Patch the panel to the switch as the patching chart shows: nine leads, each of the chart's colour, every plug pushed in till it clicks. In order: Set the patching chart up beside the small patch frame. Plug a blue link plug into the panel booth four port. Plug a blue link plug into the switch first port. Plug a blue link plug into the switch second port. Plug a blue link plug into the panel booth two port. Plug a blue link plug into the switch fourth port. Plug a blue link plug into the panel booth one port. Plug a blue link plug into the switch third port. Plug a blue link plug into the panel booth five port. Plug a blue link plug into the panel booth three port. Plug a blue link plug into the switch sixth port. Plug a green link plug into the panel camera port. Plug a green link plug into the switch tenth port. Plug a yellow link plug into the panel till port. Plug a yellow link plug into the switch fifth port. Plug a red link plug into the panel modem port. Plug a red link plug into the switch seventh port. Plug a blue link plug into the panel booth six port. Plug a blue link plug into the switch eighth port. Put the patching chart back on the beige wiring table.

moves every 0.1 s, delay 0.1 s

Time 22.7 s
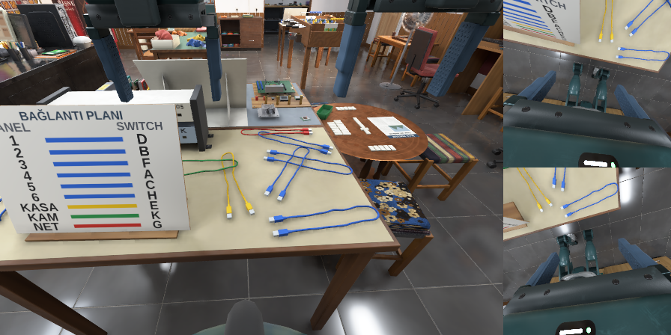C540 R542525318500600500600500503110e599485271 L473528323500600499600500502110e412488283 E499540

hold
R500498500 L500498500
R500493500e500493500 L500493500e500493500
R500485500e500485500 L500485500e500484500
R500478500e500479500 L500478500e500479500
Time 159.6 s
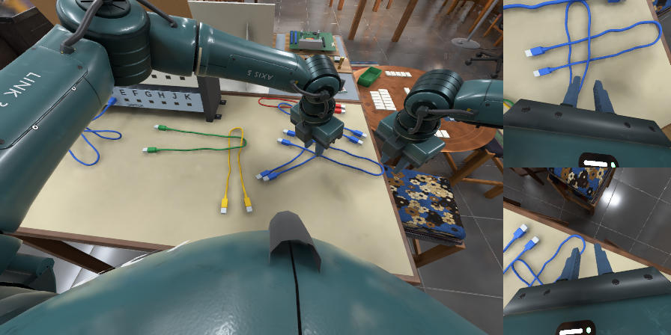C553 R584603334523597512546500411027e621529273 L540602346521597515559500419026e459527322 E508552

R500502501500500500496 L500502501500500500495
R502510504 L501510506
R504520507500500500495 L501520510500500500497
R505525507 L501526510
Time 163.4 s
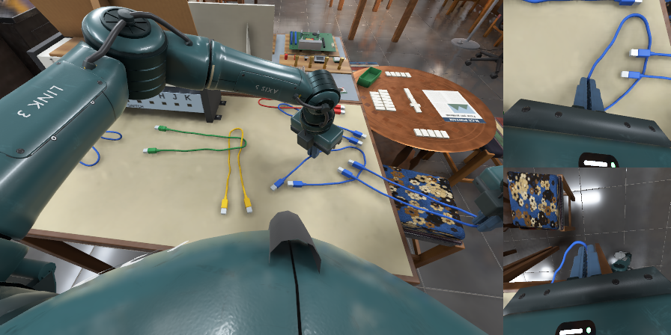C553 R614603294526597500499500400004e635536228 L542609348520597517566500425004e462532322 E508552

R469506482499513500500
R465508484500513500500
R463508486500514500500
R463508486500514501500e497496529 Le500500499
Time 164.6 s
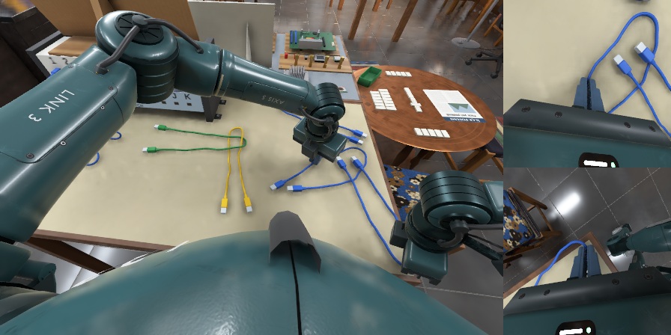C553 R576614278523597487450500413005e630536258 L544613345517597519574500433007e466533321 E508552

hold
R500499500 L499498500
R498490501 L498490498
R495481503 L497481496
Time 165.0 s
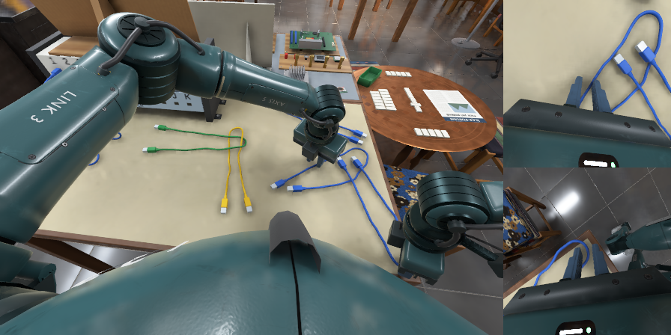C553 R575614279522597487449500414020e629536259 L544614345517597519575500434020e466533321 E508552

R494476504 L496476495
R495477503 L496477495
R496482503 L497482496
R497489502 L498489498
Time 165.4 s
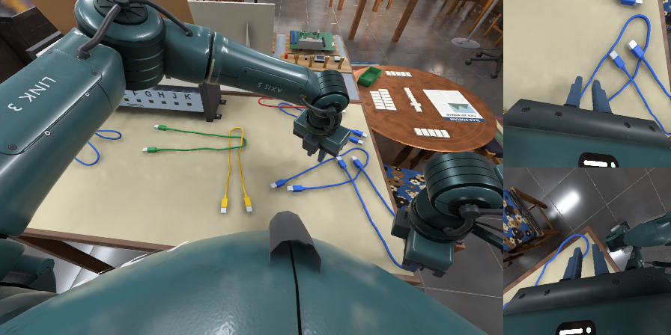C553 R573606280522597487449500414020e629533259 L542606343517597519575500433020e463527321 E508552

R499495501 L499495499
hold
L500500500
R500500500
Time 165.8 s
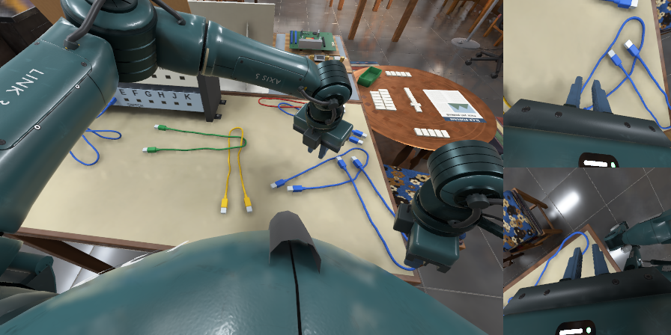C553 R573602280522597487450500414020e629532260 L541602343517597519575500433020e462525321 E508552

R500499501 L500500500
R500495507 L500497500
R501492513 L500493500
R501492513 L500492500
R500494509 L500494500
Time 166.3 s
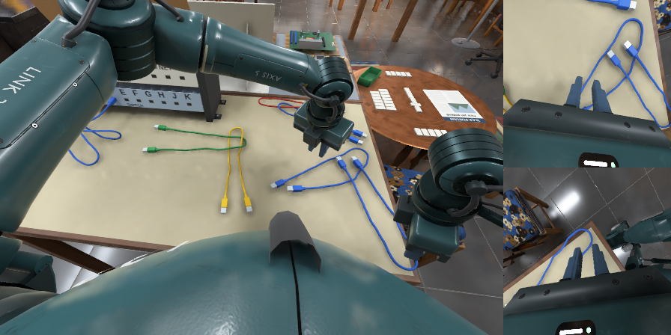C553 R573600284522597487449500414020e628531261 L541600343517597519575500433020e461525321 E508552

hold
R500499502
hold
hold
hold
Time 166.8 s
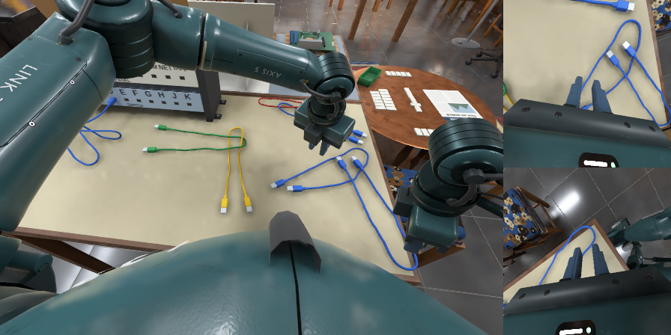C553 R573599285522597487450500414020e628530262 L541599343517597519575500433020e461524321 E508552

B498495501
B494487502
B491478503
B488473503
B488472504
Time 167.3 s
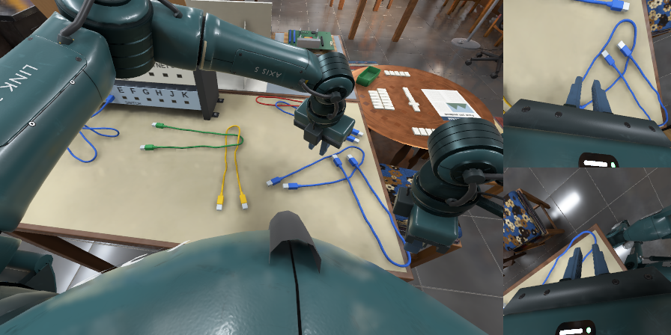C553 R573599285522597487449500414020e628530262 L542599343517597519575500433020e461524321 E508552

B490476504
B493483503
B497492501
hold
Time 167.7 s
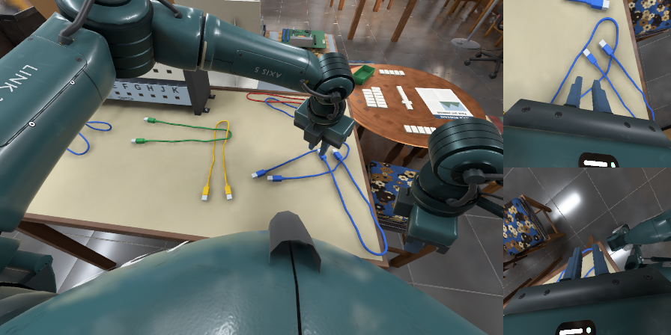C553 R573599286522597487449500414020e628530262 L541599343517597519575500433020e461524321 E508552

hold
R500500500
hold
hold
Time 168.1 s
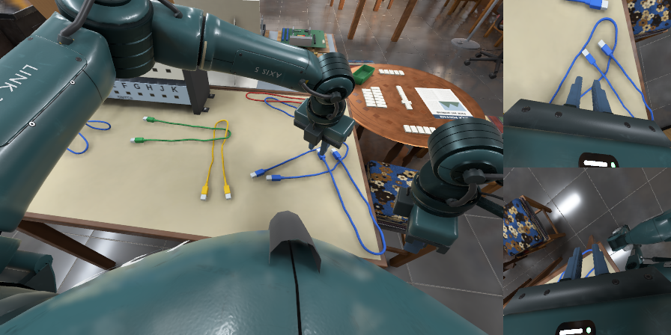C553 R573599285522597487449500414020e628530262 L541599343517597519575500433020e461524321 E508552

hold
R503494505500492500504
R505487510500483501508
R508480515501474501500
R509477517501469501500
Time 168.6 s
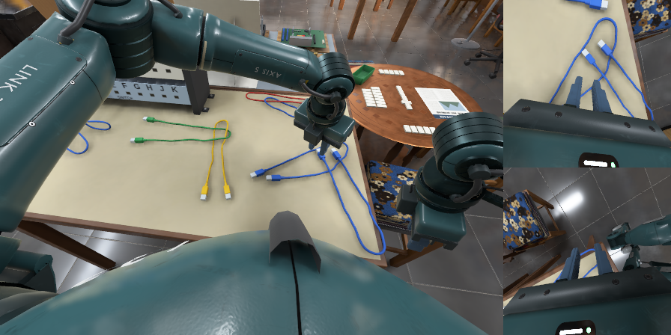C553 R574597287523597489456500410028e628529261 L541599343517597519575500433020e461524321 E508552

R510475519500466502500
R510475520500466502500 L501500500500499500505
R509475519500466501500 L503501501501492499500
R509475519500466501503e503491487 L506502502503483498504
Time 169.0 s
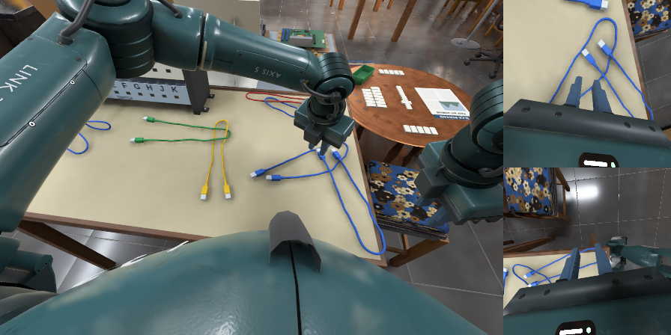C553 R578586295523597501506500400028e630527255 L542599343517597519575500434025e461524321 E508552

R509475520499466501500 L509504502504474498500
R509475519499465501500 L511505502505468498500
R508475519499465501500 L511505502506466498500
R508475519499465502500 L511504502506466498500
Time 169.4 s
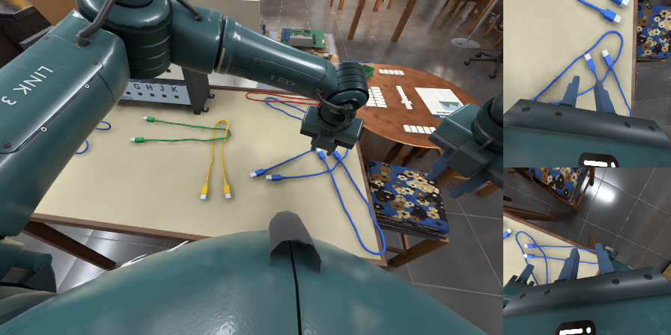C553 R581576302519598510547500412031e631524251 L544600343513595528590501457029e469523319 E508552

R507475519499466501500 L510504502505468498500
R507475518499466501500 L509504501504473499500
R507475518499466501500 L506503500503481500500e518511492
R507475517499466501500 L503501500502489500500e508511497
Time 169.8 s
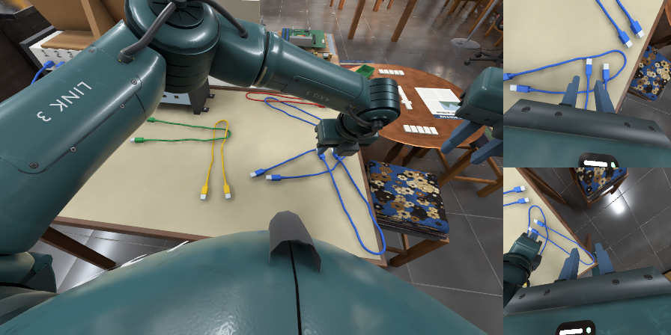C553 R585564311509598516587500451031e632523248 L549602344497592538600500508029e481525314 E508552

R506478515500470500500 L501501500
R505481513500474500500 L500500501501499500500
R504487509500482500500 L500500500
R502492506500489500500
